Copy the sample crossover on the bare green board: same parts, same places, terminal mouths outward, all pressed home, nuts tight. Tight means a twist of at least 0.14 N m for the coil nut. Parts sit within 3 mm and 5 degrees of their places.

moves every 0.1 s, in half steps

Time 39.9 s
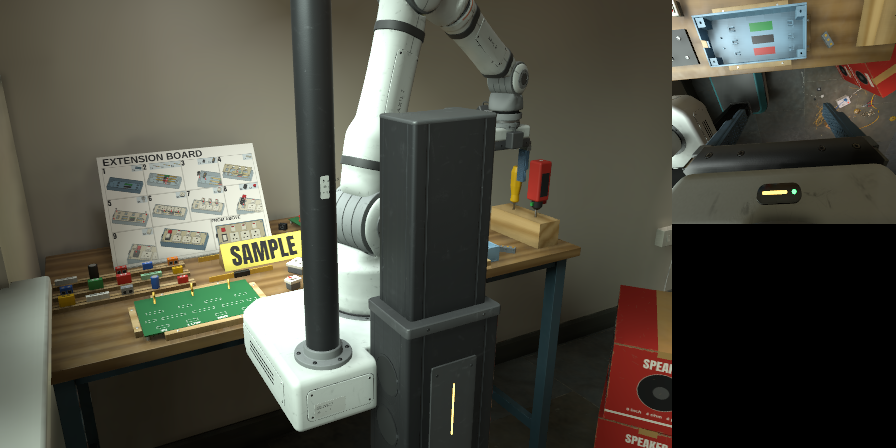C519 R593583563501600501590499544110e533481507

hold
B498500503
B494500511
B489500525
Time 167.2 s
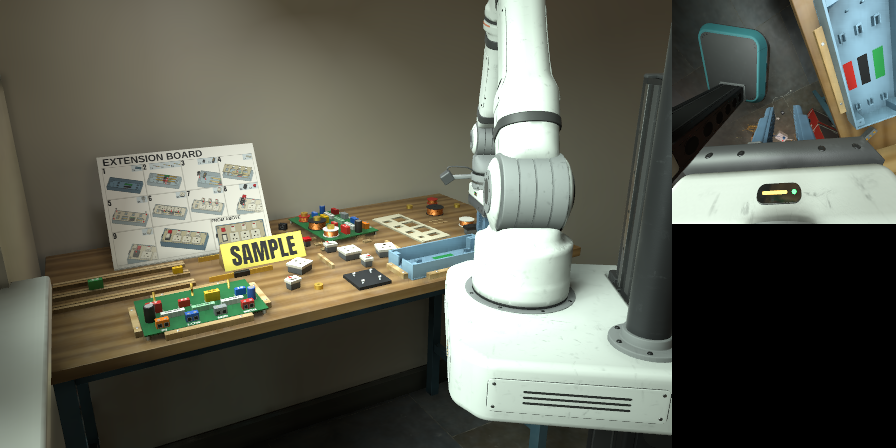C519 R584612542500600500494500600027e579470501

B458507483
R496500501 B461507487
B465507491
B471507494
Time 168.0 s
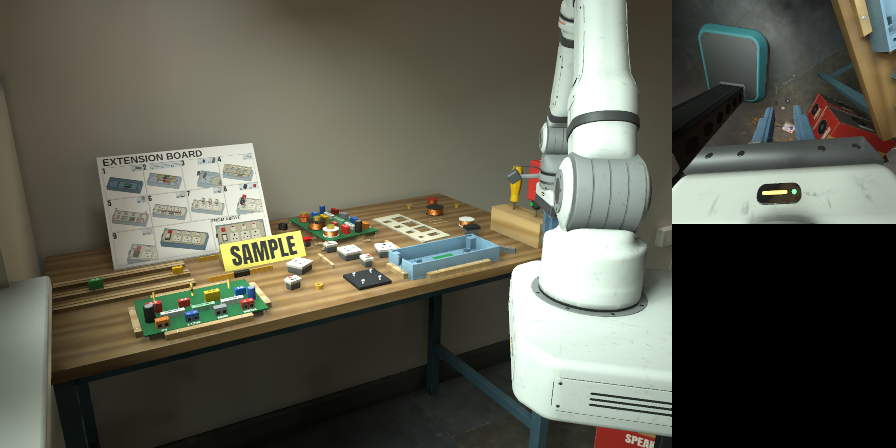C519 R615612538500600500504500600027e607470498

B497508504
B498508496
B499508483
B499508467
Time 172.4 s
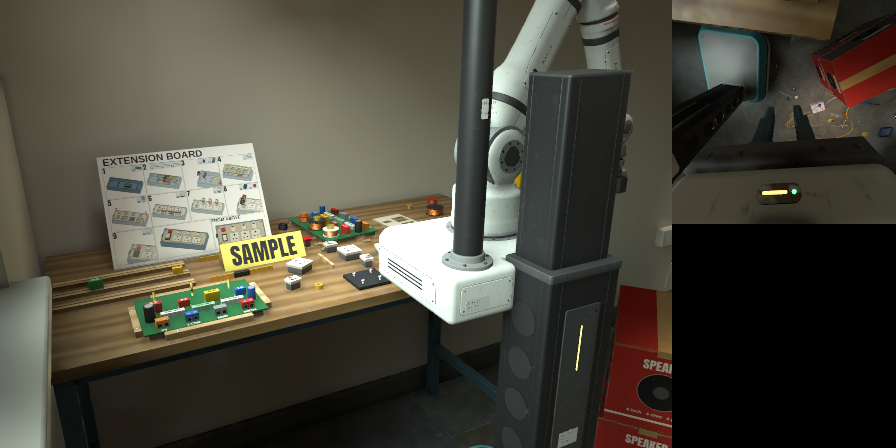C519 R657612573500600499580500560027e620470554

hold
hold
hold
hold
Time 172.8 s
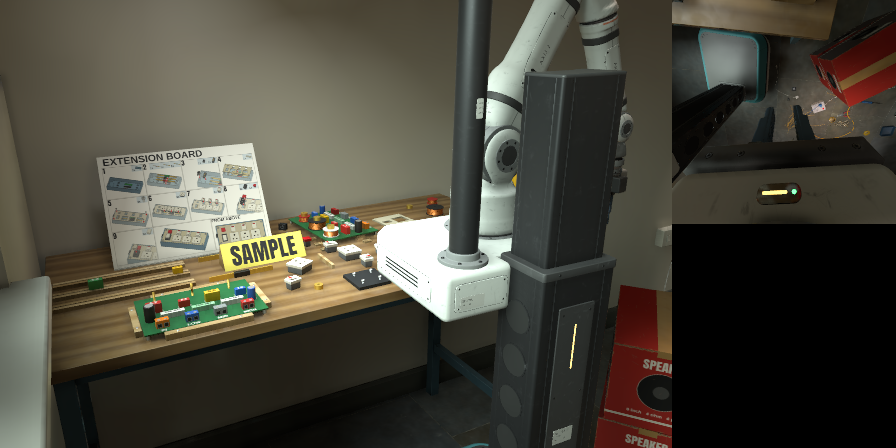C519 R657612573500600500581500559027e620470554

hold
hold
hold
R489494506 B500500500
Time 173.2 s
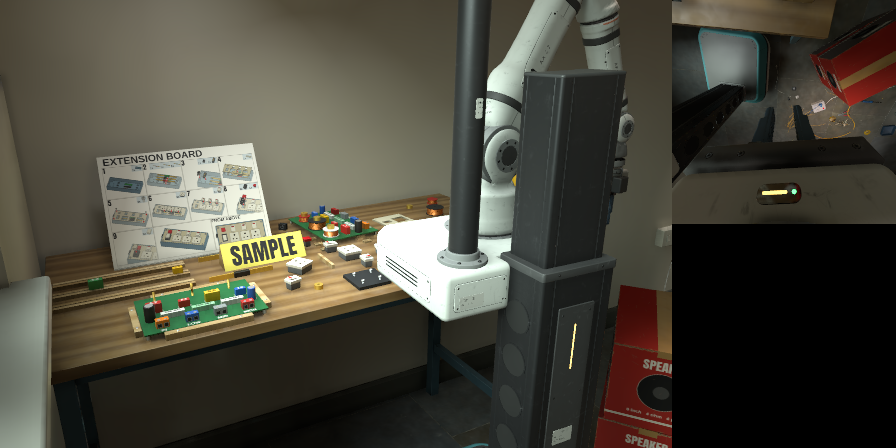C519 R658612572500600500581500558027e621470554

R475484514
R453470525500502500500
R436458535
R422450544500502500500
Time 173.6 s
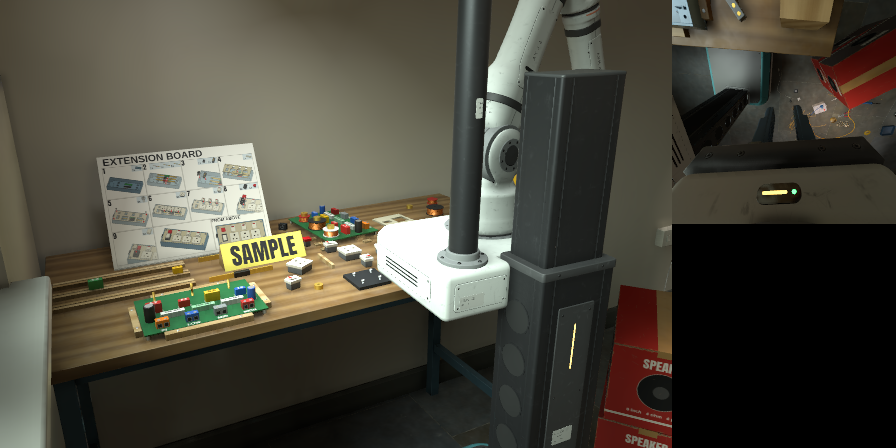C519 R647605579500600500582500558027e611466554

R413446549
R410448554500502500500
R409454558
R410464566501502502500
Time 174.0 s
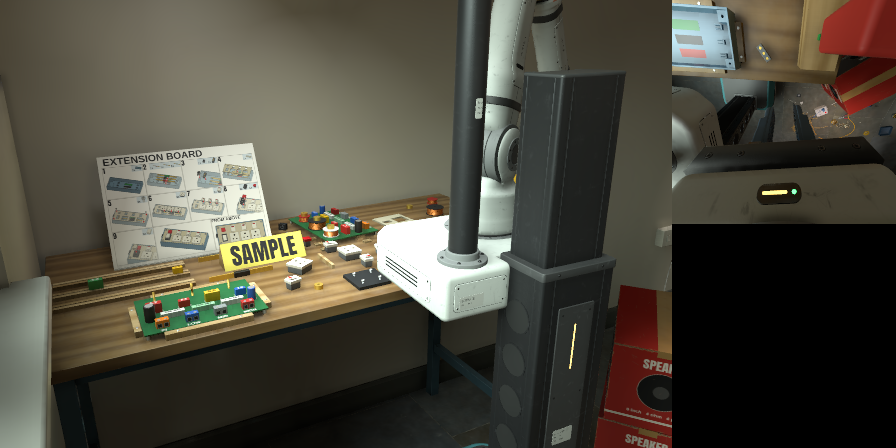C519 R628595590501600499582500557027e594461551

R412474572501502502500
R416486579501504502500
R420496586501502502539
R426508591501502502500
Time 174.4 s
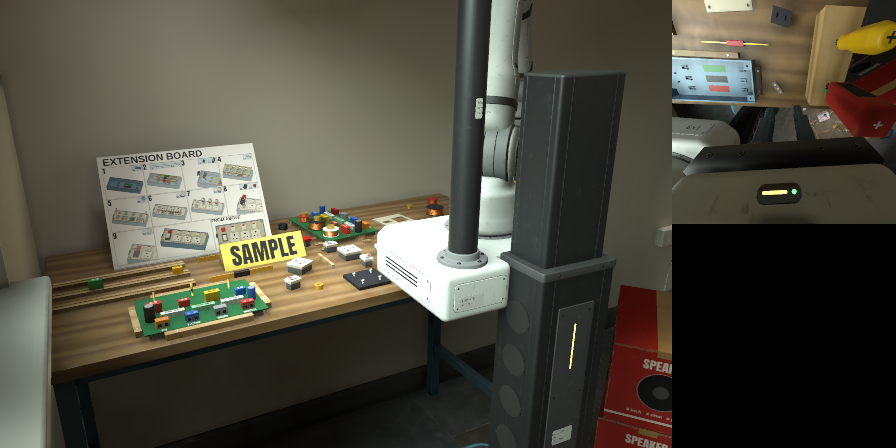C519 R611592607501600499583500555027e588460554

R432520595
R441532598503502501500
R450542600503502501500
R464554599501504502500
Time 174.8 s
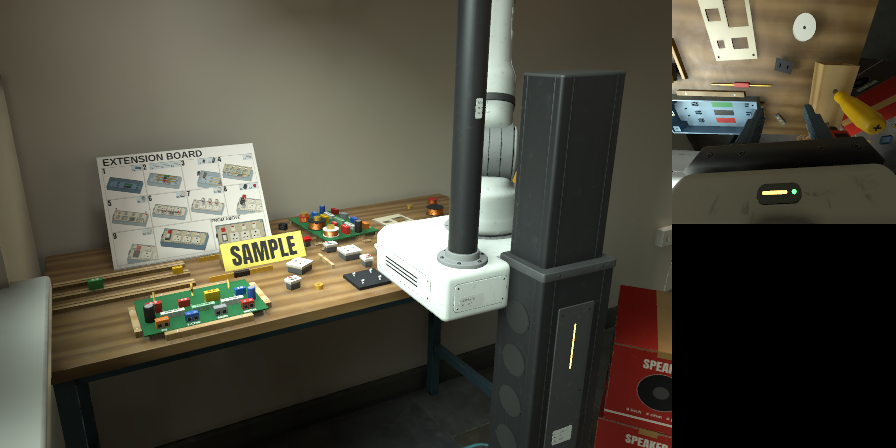C519 R600599627500600500584500554061e586465570

R475562598
R485570597503502501500
R490574593
R494576586502502499500
